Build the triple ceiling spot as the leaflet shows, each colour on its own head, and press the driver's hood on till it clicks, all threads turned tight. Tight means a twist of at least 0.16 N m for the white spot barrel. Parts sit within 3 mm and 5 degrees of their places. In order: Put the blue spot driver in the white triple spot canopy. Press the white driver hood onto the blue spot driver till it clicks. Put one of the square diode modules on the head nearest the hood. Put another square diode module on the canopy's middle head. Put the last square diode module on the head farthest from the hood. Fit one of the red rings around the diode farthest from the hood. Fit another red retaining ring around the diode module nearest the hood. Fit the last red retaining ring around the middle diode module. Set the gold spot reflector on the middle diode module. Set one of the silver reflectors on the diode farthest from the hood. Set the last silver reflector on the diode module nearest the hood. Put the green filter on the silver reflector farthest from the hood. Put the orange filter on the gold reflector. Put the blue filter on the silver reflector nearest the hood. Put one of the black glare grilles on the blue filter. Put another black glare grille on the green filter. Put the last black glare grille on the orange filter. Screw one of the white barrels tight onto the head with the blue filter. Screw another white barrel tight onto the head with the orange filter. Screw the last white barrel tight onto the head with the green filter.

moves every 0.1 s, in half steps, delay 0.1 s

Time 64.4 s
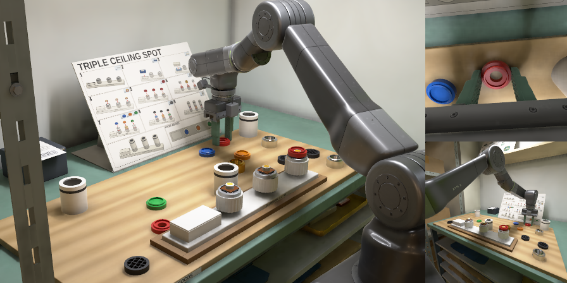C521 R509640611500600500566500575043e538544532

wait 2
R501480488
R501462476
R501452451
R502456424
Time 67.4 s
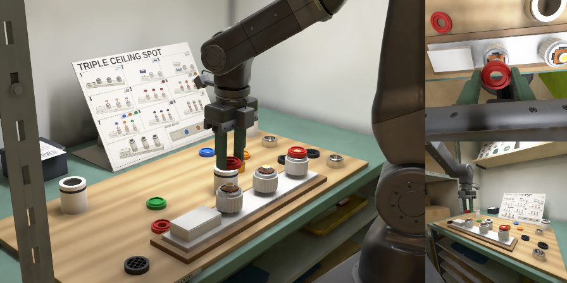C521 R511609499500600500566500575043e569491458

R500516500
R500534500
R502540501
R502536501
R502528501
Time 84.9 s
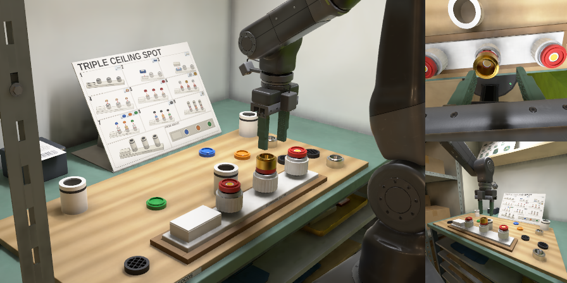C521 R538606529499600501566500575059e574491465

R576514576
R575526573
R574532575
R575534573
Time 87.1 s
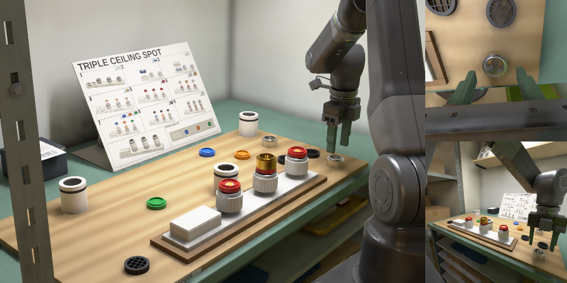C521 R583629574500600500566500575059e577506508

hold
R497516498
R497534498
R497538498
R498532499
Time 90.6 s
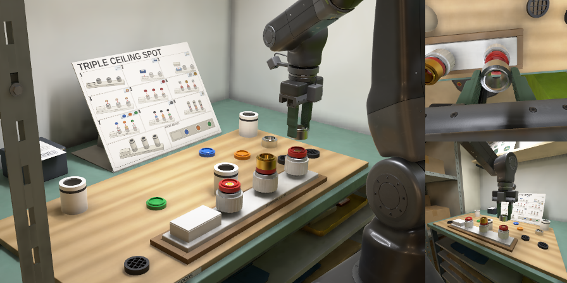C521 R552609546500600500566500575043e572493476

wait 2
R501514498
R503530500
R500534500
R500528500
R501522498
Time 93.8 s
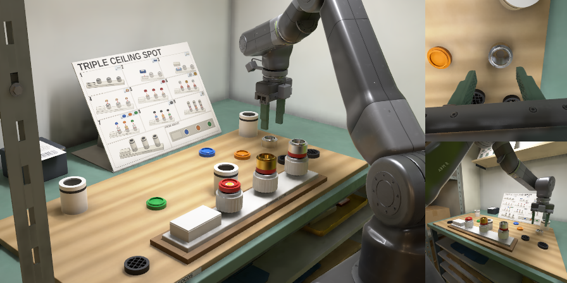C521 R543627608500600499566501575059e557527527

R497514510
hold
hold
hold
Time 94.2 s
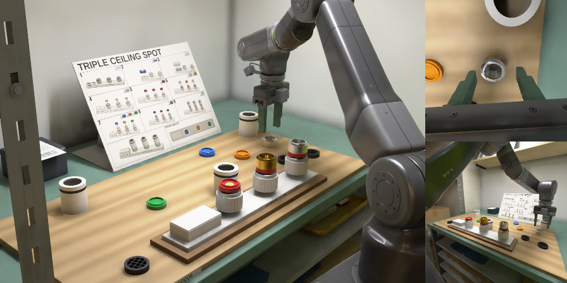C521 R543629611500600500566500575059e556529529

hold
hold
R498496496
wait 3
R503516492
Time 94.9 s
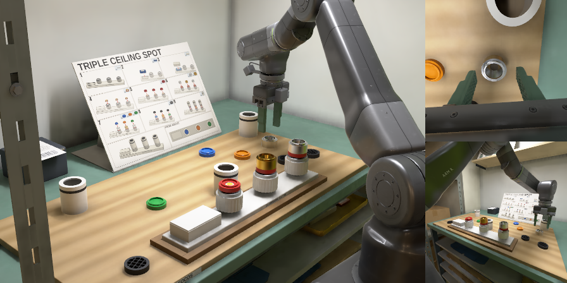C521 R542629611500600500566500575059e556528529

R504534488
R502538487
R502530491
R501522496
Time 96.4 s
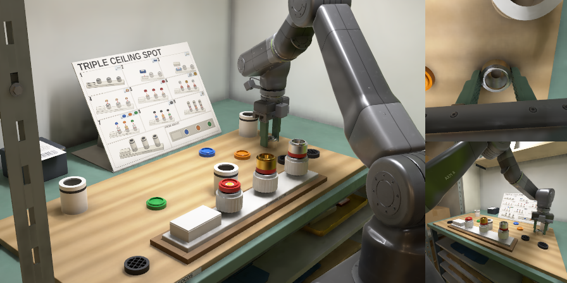C521 R543638608500600500566500575044e555530530

R487448448
R479452424
R474454408
R471460399
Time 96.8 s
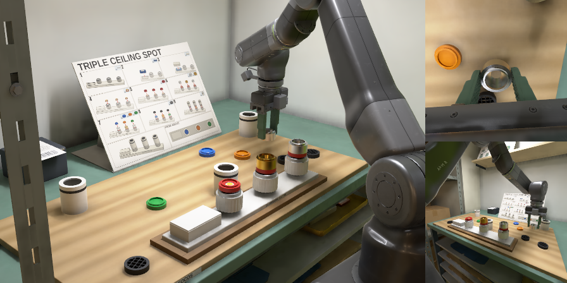C521 R538628593500600500566500575044e555518518

R470464396
R470466396
R470466396
R470466396
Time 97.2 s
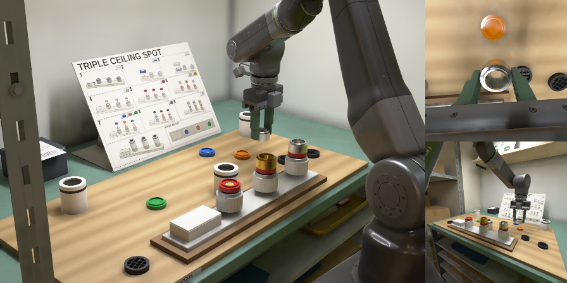C521 R533621574500600500566500575044e555509505

R470466396
R470468396
R470468396
R470468396
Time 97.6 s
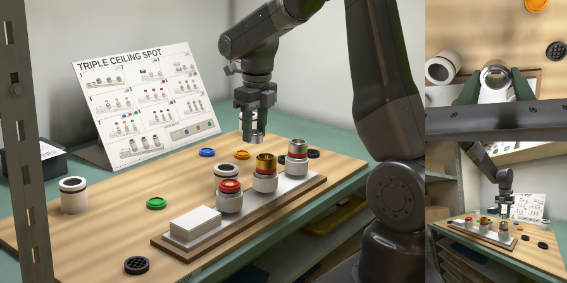C521 R525614548500600500566500575044e559498483

R470468396
R470468396
R470466396
R469466397
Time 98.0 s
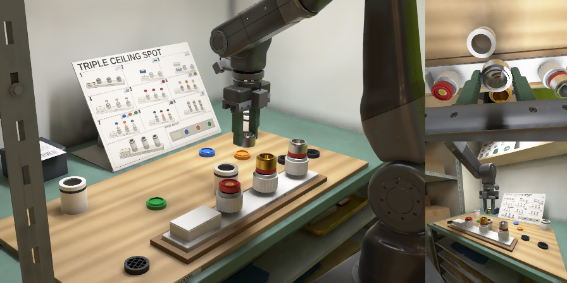C521 R519607526500600500566500575044e565493468

R469472397
R471480399
R474498411
R480516430
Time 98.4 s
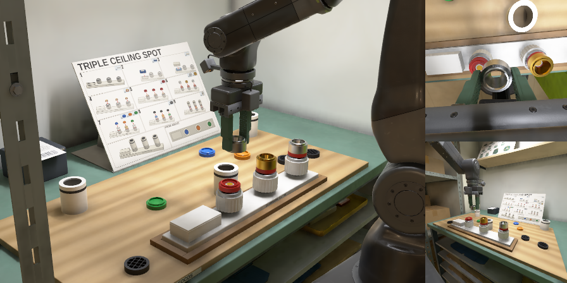C521 R513603506500600501566499575044e571491459

R487530460
R494532485
R498522499
R500506500
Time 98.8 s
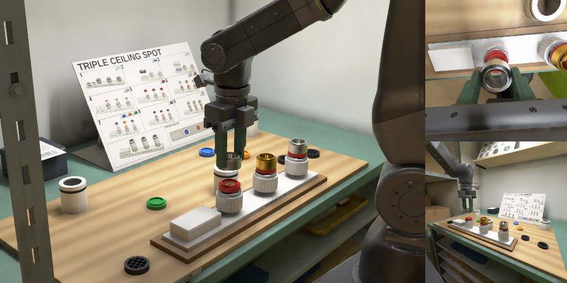C521 R511609499500600500566500575044e568491458

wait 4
R502500501
hold
R502500501
R502500501
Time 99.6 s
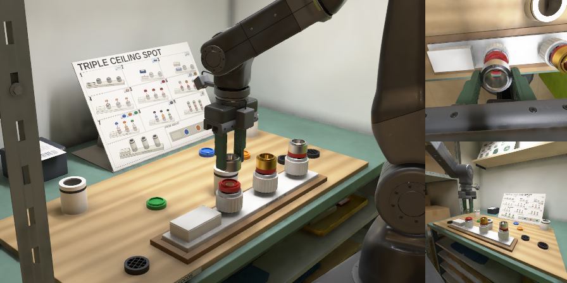C521 R511609499500600500566500575044e568491458

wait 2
R502514501
R503530500
R501534498
R500528500
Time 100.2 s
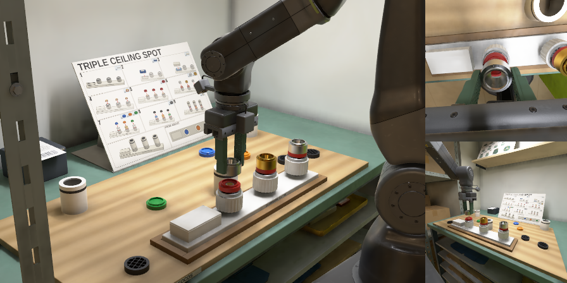C521 R511614499500600500566500575044e565492460

R502522501
R502516501502500501515
R501508498
R501504498500500500500
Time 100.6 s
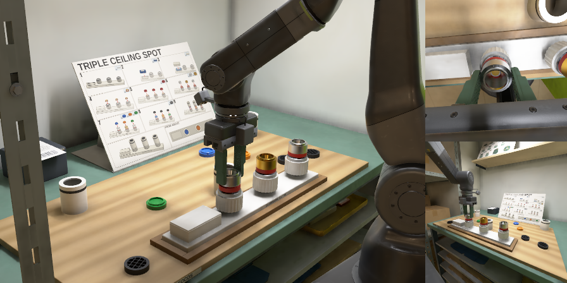C521 R511618499500600500566500575044e562492461

hold
hold
hold
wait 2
R500478500
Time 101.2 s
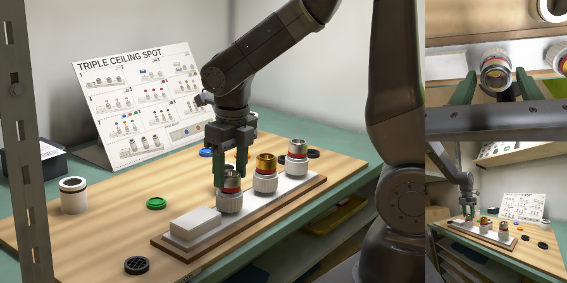C521 R511618499500600500566500575059e562493461

R493458502
R472454511
R446464522
R426488530
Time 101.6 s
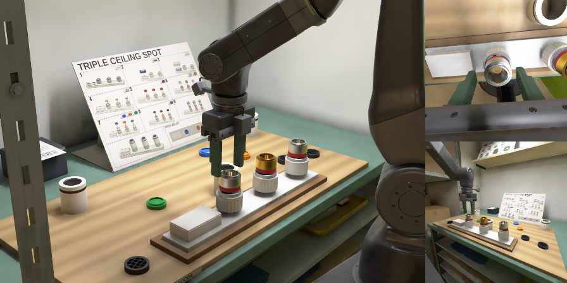C521 R508611500500600500566500575059e565492460

R415514534
R412532534
R415540534
R419546532
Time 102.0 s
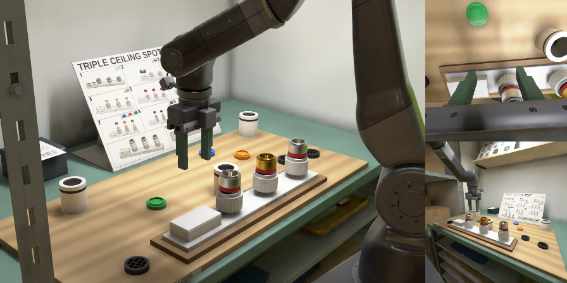C521 R490613507501600500566500575059e549497466

R426550530
R442554524
R461556516
R481546508
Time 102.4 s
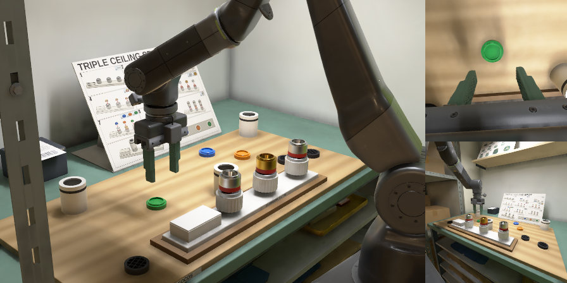C521 R474624514501600500566500575059e532506473

R496534502
R502518501
hold
hold
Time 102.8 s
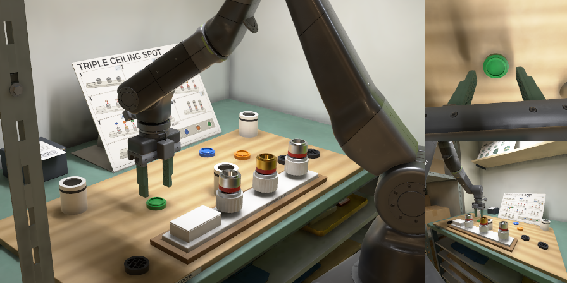C521 R471632515500600500566500575059e526511475

hold
hold
hold
R504498498
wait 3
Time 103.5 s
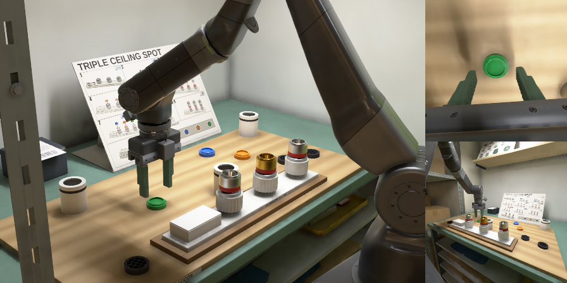C521 R471632515500600500566500575059e526510475

R501512498
R501526498
R503530500
R503526500
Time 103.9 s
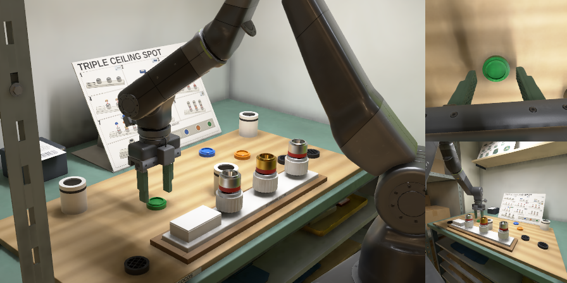C521 R471636515500600500566500575059e525512476

R503520500
R501512498500500500474
R501506498
R503502500
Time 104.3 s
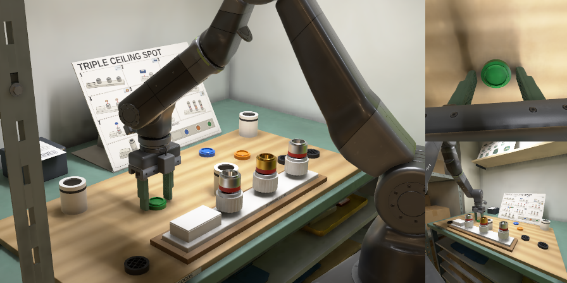C521 R471640515500600500566500575059e522514477

R502500501
hold
hold
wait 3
R507478500
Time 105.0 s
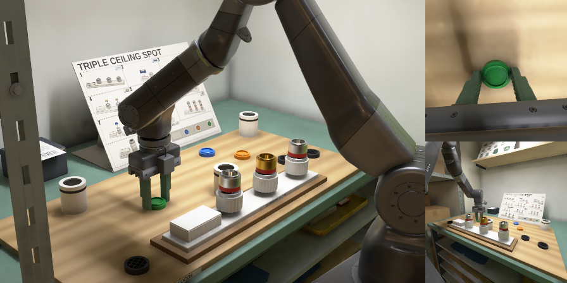C521 R471640515500600500566500575044e522514477

R515456504
R536442512
R559440521
R580444530
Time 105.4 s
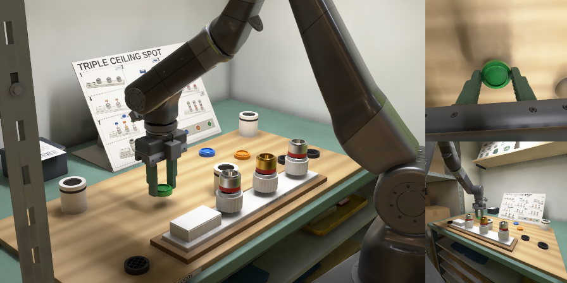C521 R478629518500600500566500575044e531507476

R589452534
R594458535
R595462536
R598466536
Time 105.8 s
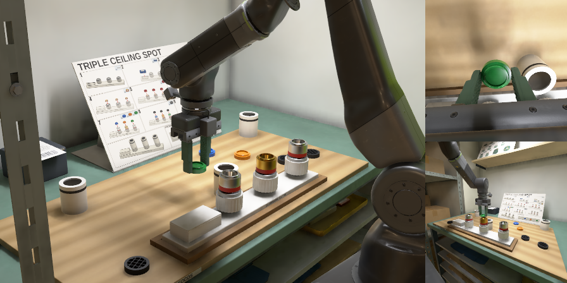C521 R498620525500600500566500575044e547500476

R598468536
R597466534
R597466534
R598468536
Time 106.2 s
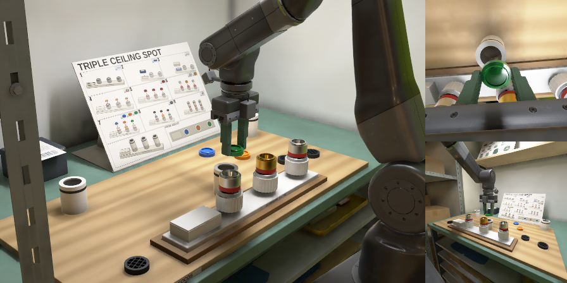C521 R517614532500600500566500575044e557496475

R597468537
R595468536
R594468535
R586474532
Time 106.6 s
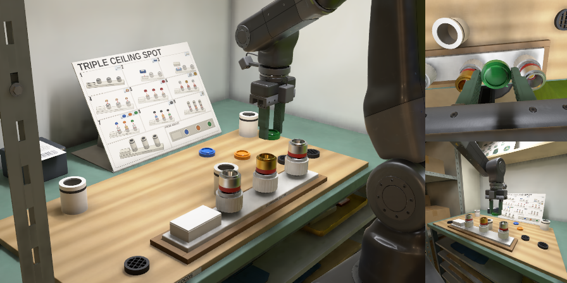C521 R540606541500600500566501575044e570493473

R573482526
R552494521
R532504514
R515506506
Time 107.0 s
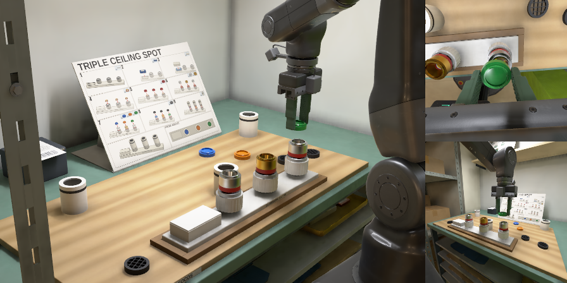C521 R552605546500600500566500575044e573492473

hold
hold
R500498497
R501500498
R500514497
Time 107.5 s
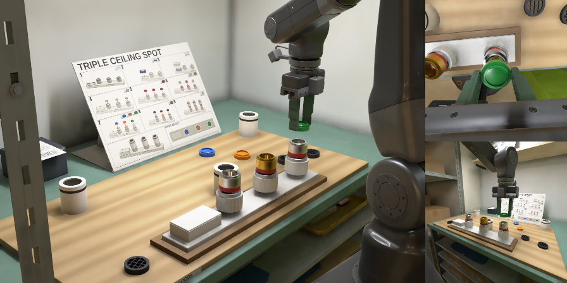C521 R553605546500600500566500575044e573493473

R498528499
R498532499
R498530499
R500522497
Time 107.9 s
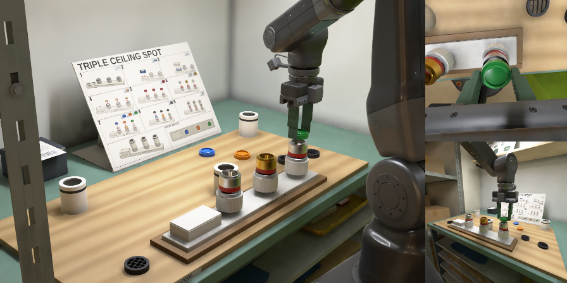C521 R552611546500600500566500575044e571494477

R501516498502500501515
R501508498
hold
R501500498
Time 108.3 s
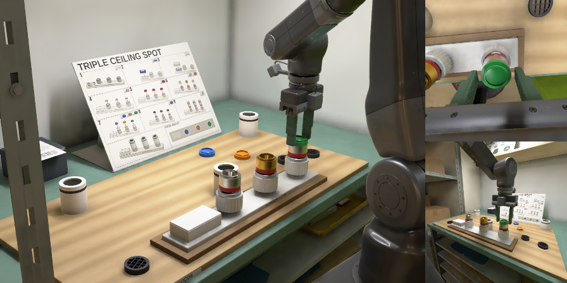C521 R552614546500600500566500575059e571494478

hold
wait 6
R497500498
hold
hold
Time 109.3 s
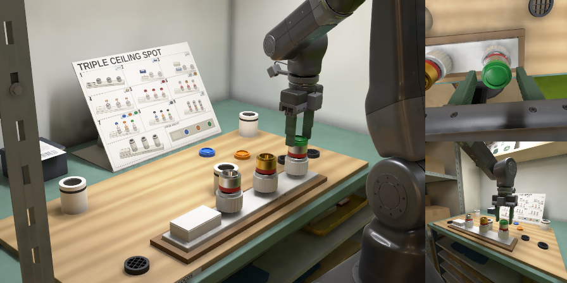C521 R552614546500600500566500575059e570494478

hold
R500476500
R495456506
R477462530
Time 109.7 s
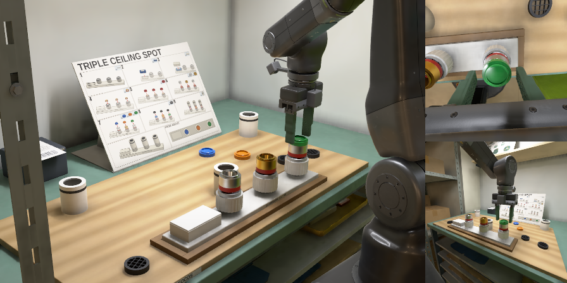C521 R552609546500600501566500575059e572493476

R457484558
R445512574
R443534577
R443548577
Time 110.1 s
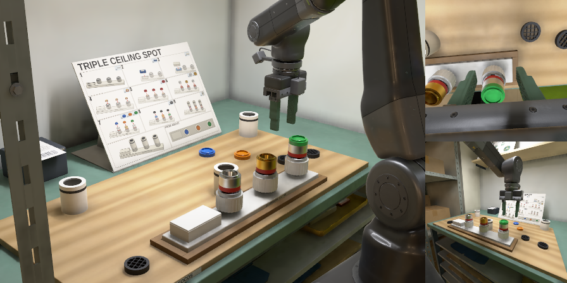C521 R541611561500600500566500575059e564499489

R444552575
R445554574
R445554571
R452552561
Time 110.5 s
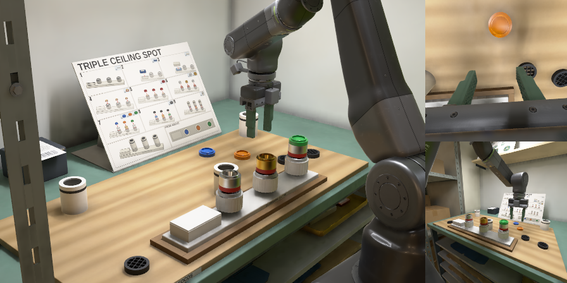C521 R529623578500600500566500575059e553510506

R462546551
R474536535
R486528519
R494516508
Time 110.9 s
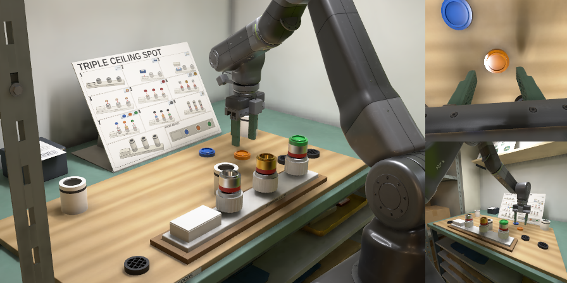C521 R522631586500600500566500575059e547519514

hold
hold
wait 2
R501512498
R501526498
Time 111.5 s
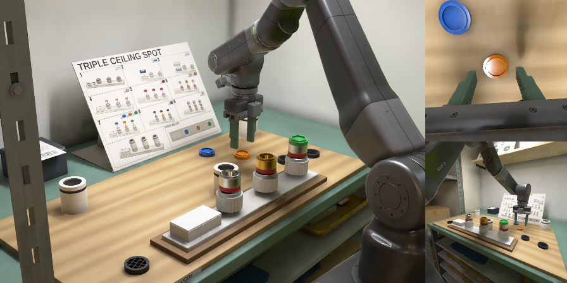C521 R522632587500600500566500575059e547520515

R500530497
R500526497
R502520497
R502514497
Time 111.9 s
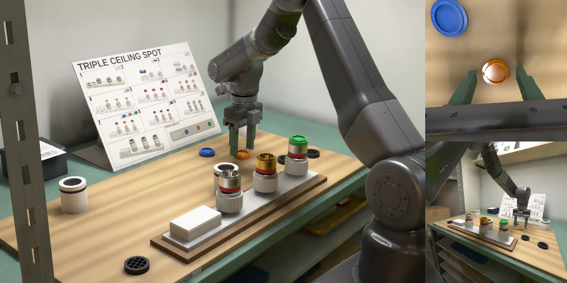C521 R522639587500600500566500575059e545523518

hold
hold
R500498497500500500474
R501500498
hold
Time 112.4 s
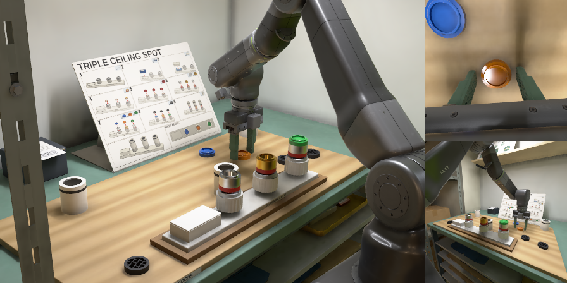C521 R522640587500600500566500575059e545523518

hold
hold
hold
hold
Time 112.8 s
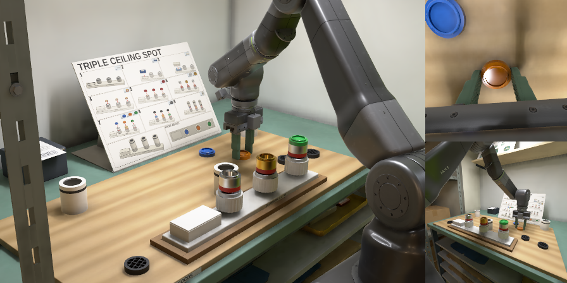C521 R522640587500600500566500575044e545523518

hold
R500478490
R501458478
R506444455
R511442431
R513442412
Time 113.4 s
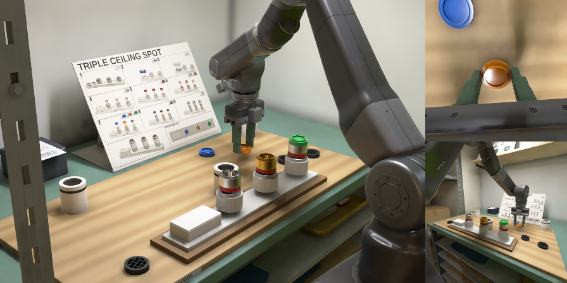C521 R523632580500600501567500575044e549514509

R513444405
R513448402
R516450402
R516452402
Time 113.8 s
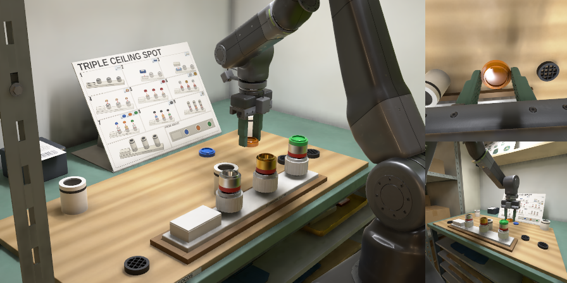C521 R526621562500600501567499575044e554504495

R514452401
R514452401
R516452402
R514460411
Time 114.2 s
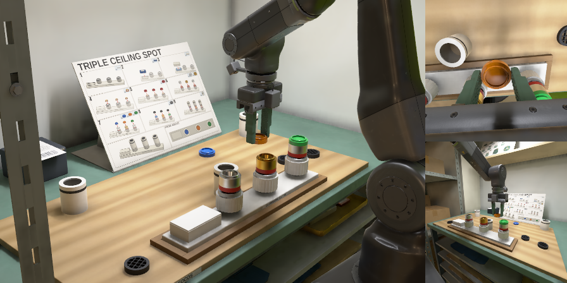C521 R529610538500600501566499575044e567493472

R512470424
R508486446
R503498465
R500502483
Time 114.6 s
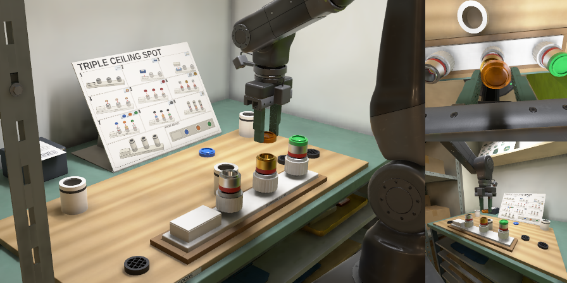C521 R531605524500600501566500575044e574491462

hold
hold
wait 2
R503516500
R503530500
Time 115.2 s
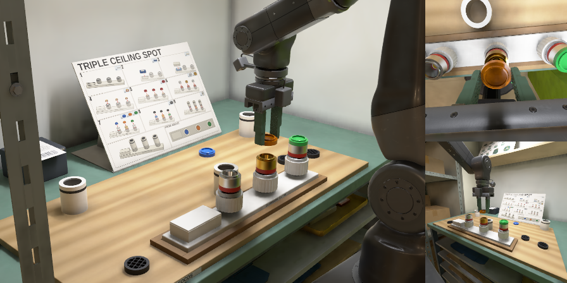C521 R531605522500600500566500575044e573491462

R500534500
R500528500
R501522498
R501516498500500500515
